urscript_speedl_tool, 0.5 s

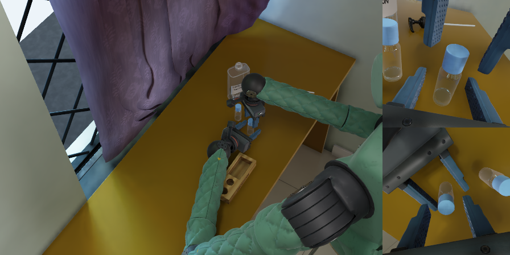R 139 1768 1261, -1 100 1, -44 -1 90, 48. L 141 1828 1263, 62 31 72, 75 0 -66, 58. Base. Camera 1860, -4 82 57, 100 5 0

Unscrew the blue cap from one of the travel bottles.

speedl(in_tool([0.000, 0.000, 0.023, 0.01, 0.00, 0.00]), a=5) # right
rq_move(144) # right
speedl(in_tool([0.000, 0.001, 0.002, 0.01, 0.01, -0.01]), a=5) # left
rq_move(255) # left
set_base([0.000, 0.000, 0.000])
